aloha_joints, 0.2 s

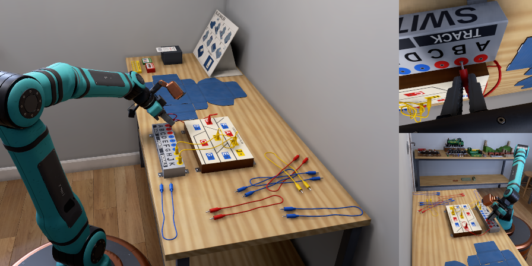R joints -44 -16 129 -42 46 74, 494 263 874, 63 -6 -77, 10 99 0, 11. Camera 20 -981 1604, 37 78 -51, 90 -43 1
[-0.761, -0.279, 2.260, -0.731, 0.811, 1.288, 0.10]

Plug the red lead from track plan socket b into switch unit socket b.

[-0.767, -0.283, 2.268, -0.736, 0.810, 1.298, 0.00]
